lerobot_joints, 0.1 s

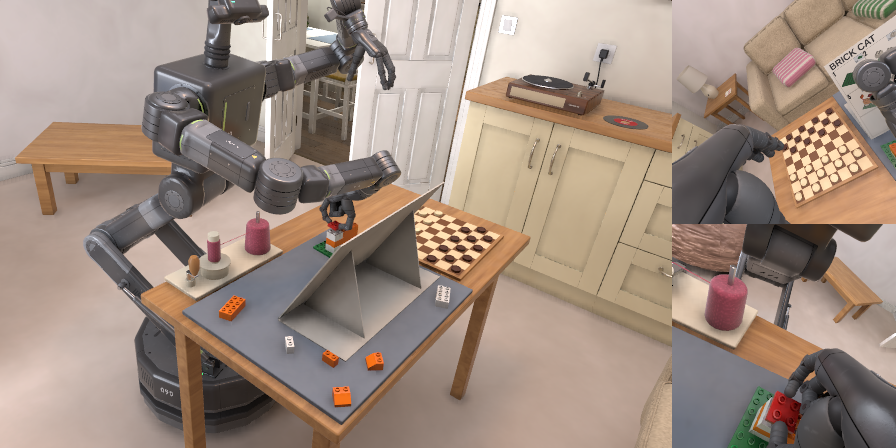R joints 83 10 -85 73 110 -101 -91, 416 -16 91, -2 -19 -98, -94 35 -4, 16, tips 17 25 107, 18 67 108, 6 45 63, -10 43 56, -22 42 51. L joints 113 62 -52 123 95 -106 51, 379 245 427, 0 0 -100, -98 17 0, 96, tips 15 12 123, 21 -106 124, 4 -106 125, -13 -107 122, -28 -104 102. Torso joints 205. Base. Camera 832 -1169 785, -30 82 -49, 92 38 8
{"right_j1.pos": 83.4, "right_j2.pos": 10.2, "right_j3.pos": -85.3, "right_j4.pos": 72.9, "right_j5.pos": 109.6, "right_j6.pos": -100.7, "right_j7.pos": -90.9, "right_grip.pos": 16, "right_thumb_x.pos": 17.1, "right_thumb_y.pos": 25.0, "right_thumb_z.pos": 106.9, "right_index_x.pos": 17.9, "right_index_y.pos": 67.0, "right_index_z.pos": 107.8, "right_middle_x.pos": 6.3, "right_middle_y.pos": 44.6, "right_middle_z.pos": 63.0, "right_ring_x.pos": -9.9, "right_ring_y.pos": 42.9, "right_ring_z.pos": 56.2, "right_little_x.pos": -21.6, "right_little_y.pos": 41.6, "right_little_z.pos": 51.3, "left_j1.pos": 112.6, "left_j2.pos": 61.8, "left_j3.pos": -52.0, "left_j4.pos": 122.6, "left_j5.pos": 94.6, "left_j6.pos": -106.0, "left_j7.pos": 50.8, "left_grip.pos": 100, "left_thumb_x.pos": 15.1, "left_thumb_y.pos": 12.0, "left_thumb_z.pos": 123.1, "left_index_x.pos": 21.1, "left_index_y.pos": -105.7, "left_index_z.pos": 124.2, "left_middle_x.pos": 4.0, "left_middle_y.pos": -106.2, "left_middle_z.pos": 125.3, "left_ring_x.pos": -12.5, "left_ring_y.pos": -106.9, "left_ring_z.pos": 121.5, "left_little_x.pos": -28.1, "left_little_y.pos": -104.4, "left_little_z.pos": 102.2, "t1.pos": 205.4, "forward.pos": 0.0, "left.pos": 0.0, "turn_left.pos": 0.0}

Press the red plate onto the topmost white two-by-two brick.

{"right_j1.pos": 83.4, "right_j2.pos": 9.6, "right_j3.pos": -86.2, "right_j4.pos": 72.7, "right_j5.pos": 108.5, "right_j6.pos": -100.4, "right_j7.pos": -89.9, "right_grip.pos": 1, "right_thumb_x.pos": 17.1, "right_thumb_y.pos": 31.6, "right_thumb_z.pos": 104.1, "right_index_x.pos": 19.2, "right_index_y.pos": 58.1, "right_index_z.pos": 103.9, "right_middle_x.pos": 6.3, "right_middle_y.pos": 44.6, "right_middle_z.pos": 63.0, "right_ring_x.pos": -10.0, "right_ring_y.pos": 43.2, "right_ring_z.pos": 56.1, "right_little_x.pos": -21.2, "right_little_y.pos": 41.6, "right_little_z.pos": 51.3, "left_j1.pos": 112.6, "left_j2.pos": 61.8, "left_j3.pos": -52.0, "left_j4.pos": 122.6, "left_j5.pos": 94.6, "left_j6.pos": -106.0, "left_j7.pos": 50.8, "left_grip.pos": 100, "left_thumb_x.pos": 15.1, "left_thumb_y.pos": 12.0, "left_thumb_z.pos": 123.1, "left_index_x.pos": 21.1, "left_index_y.pos": -105.7, "left_index_z.pos": 124.2, "left_middle_x.pos": 4.0, "left_middle_y.pos": -106.2, "left_middle_z.pos": 125.3, "left_ring_x.pos": -12.5, "left_ring_y.pos": -106.9, "left_ring_z.pos": 121.5, "left_little_x.pos": -28.1, "left_little_y.pos": -104.4, "left_little_z.pos": 102.2, "t1.pos": 205.4, "forward.pos": 0.0, "left.pos": 0.0, "turn_left.pos": 0.0}
